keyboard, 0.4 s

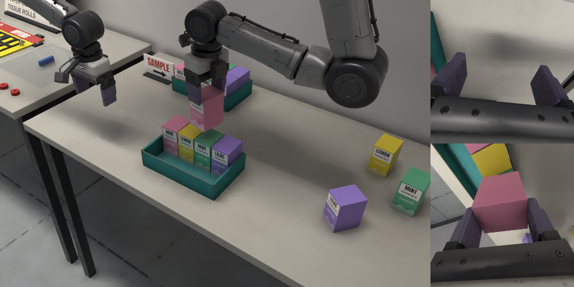R -16 499 839, 0 100 0, 72 0 69, 65. L -307 552 919, 0 100 0, -81 0 58, 94. Base. Camera 715, 1 62 79, 100 -1 0

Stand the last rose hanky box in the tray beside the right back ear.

R> a88 f13 s10 q10 x2
